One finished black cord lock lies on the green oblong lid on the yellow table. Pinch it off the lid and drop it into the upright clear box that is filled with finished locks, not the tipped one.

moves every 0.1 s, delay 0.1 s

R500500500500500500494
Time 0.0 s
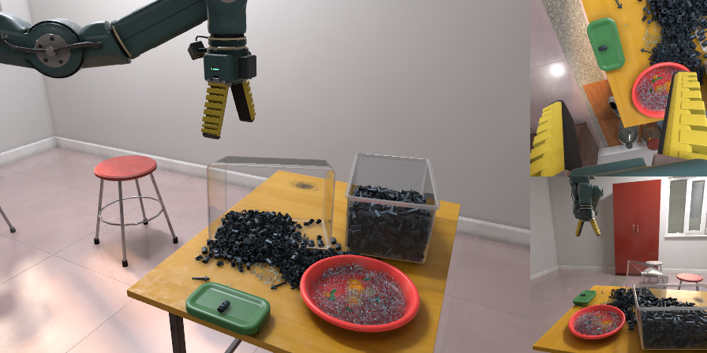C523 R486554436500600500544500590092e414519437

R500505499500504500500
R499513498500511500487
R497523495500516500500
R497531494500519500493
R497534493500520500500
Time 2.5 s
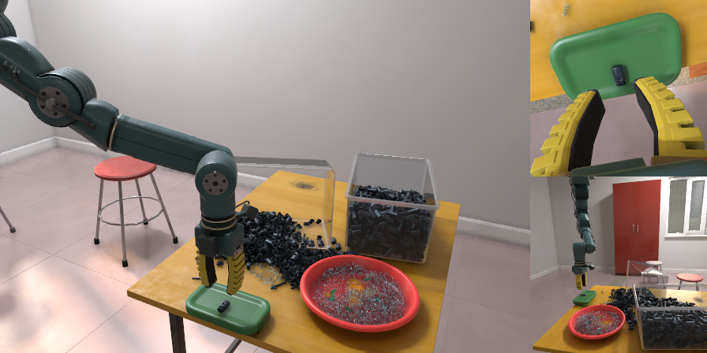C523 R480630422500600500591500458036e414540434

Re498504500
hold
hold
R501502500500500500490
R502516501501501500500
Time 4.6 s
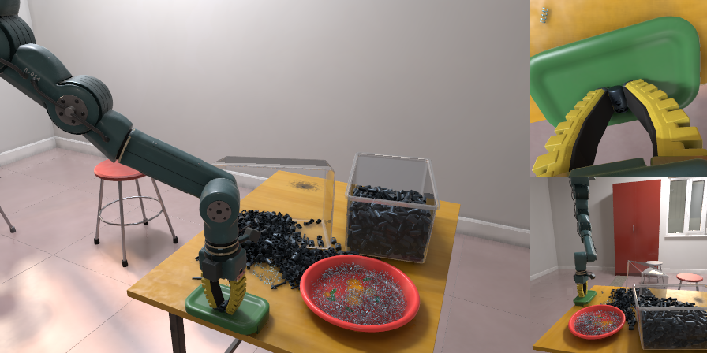C523 R481643423500600500590500456014e420543435

hold
hold
R500494500500500499500
R503484500500500498500
R511474498499500496507
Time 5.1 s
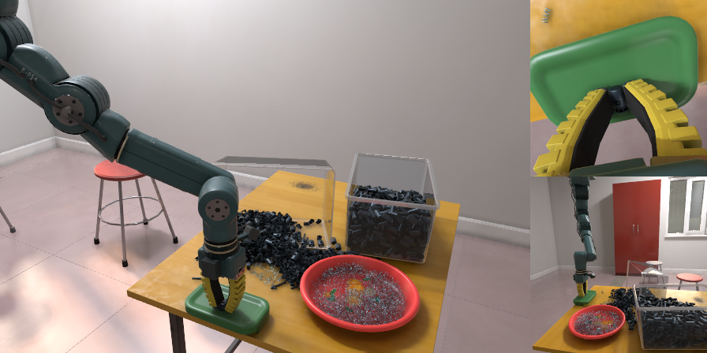C523 R481641423501600500590499456013e419543435

R520469497499500495500
R528466495499500494500
R535466494499500493500
R539468493499500493500
R541470493499500493500
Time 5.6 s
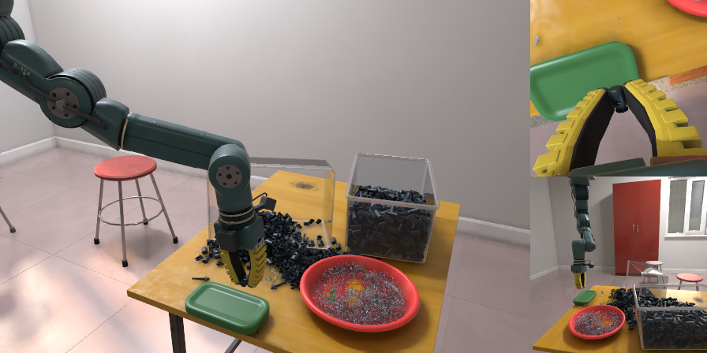C523 R495624421512599499589488456014e418540434

R542472493499500492500
R543473492499500492500
R542473492499500493500
R542473493498500492500
R542473494498500492500
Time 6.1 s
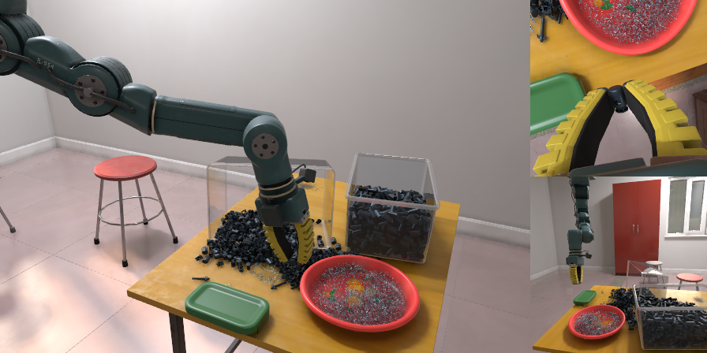C523 R518609417526597497587476456014e431535433

R540473494499500493500
R534474494499500493500
R525480495499500495500
R512490497
R505496499500500499500
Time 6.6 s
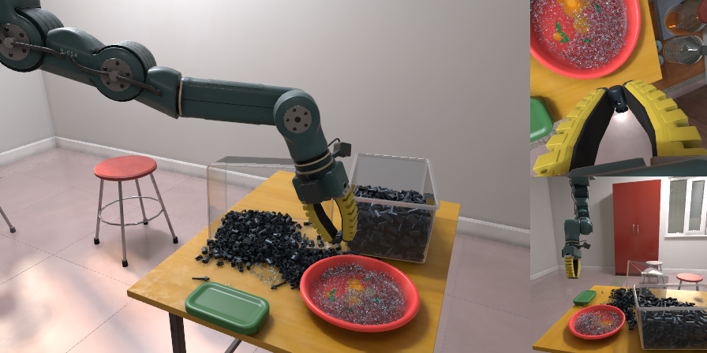C523 R536597415536593495583466457014e442528433

hold
hold
hold
B500505500
B500514500
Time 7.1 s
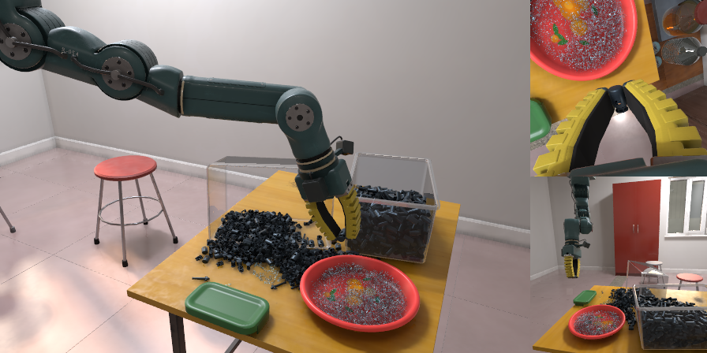C523 R536596415537593496583465457014e443528433

B500525500
B500535500
B500544500
B500552500
B500558500
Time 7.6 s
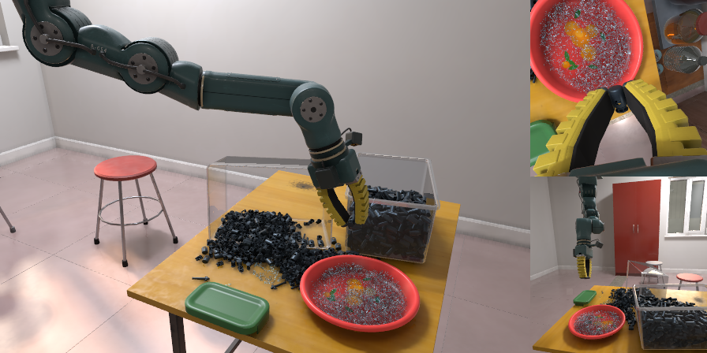C523 R544596431537593496583465457014e450528446

B500562500
B500565500
B500567500
B500568500
B500566501
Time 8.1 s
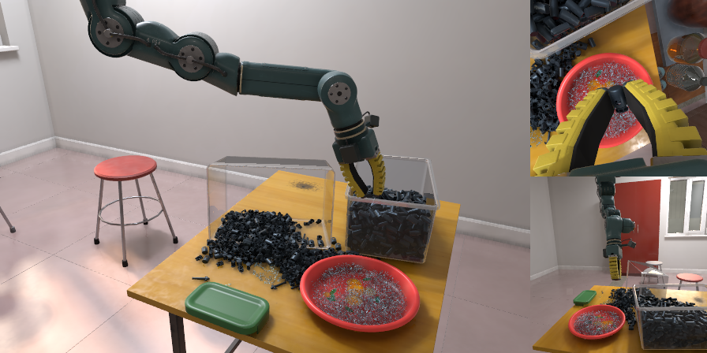C523 R559596462537593496583465457014e465528477

B500562501
B500557500
B500551500
B500544500
B500535500
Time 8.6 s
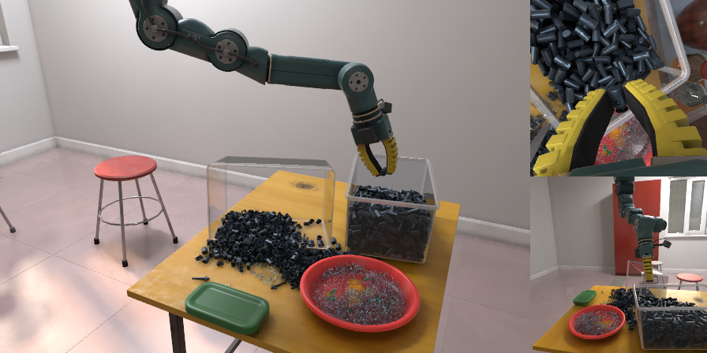C523 R573596491537593496583465457014e479528507

B500526500
B500515500
B500506500
hold
hold
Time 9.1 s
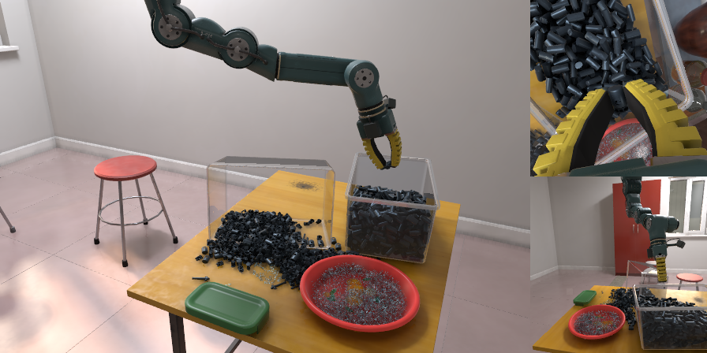C523 R577596500537593495583465457014e484528518

hold
hold
R500514500
R500528500
R499537500
R500537500
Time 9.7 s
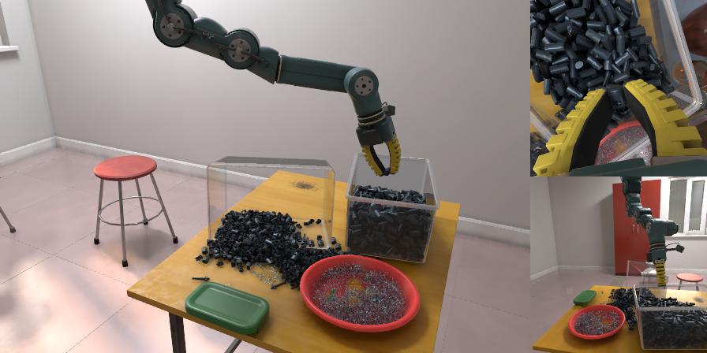C523 R577602500536593496583466457014e486528518

R500531500
R500521500
R500510500
R500503500
hold
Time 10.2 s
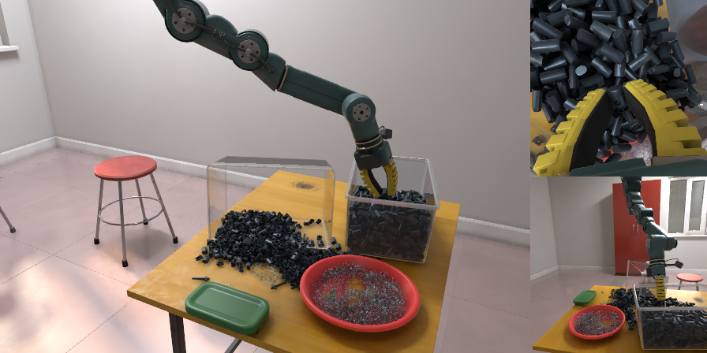C523 R577616500537593496583465457014e491529518

hold
R500500500500500500519
hold
hold
R500499500
R500497500500500500509
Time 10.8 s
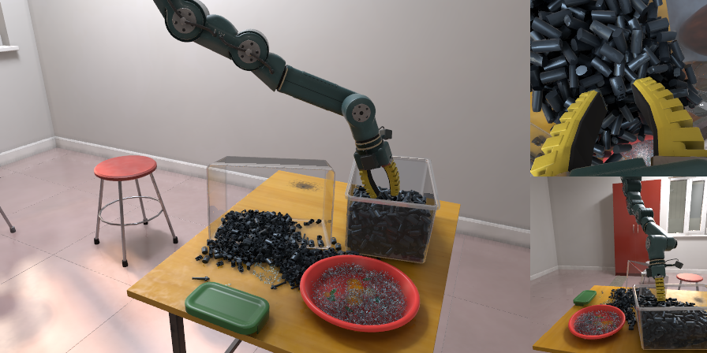C523 R577616500537593496583465457032e491529518

R499489501
R497477501500500500524
R493462501
R490452501500500500540
R488449501500500501529
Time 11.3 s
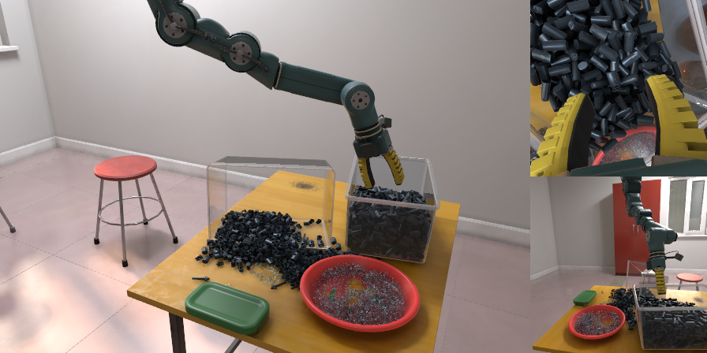C523 R576606500537593496583465457063e484530518

R488453502
R490463502
R491474501
R495486500
hold
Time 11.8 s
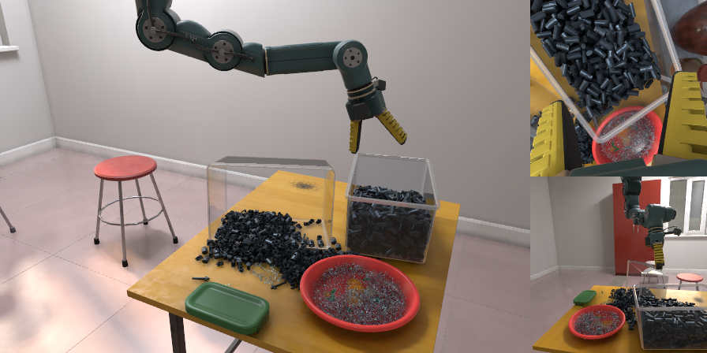C523 R570584501537593496583465457092e475529518

hold
hold
hold
hold
hold
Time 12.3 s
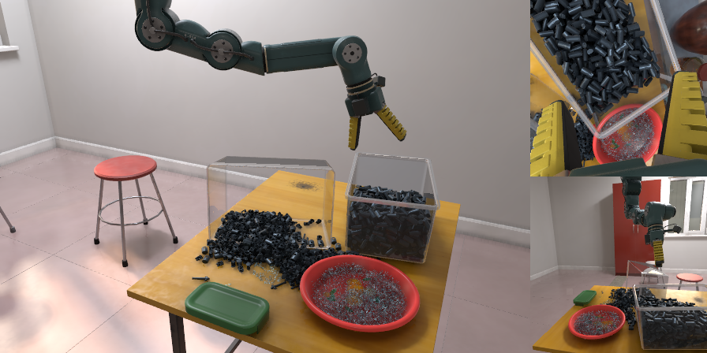C523 R569583501536593496583465457092e475529518

hold
hold
hold
hold
hold
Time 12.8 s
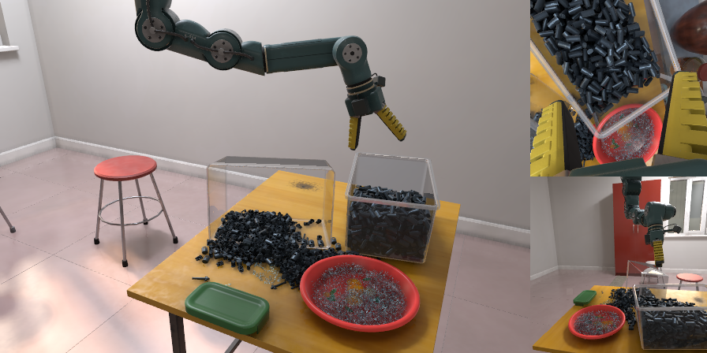C523 R569583501536593496583465457092e475529518

done
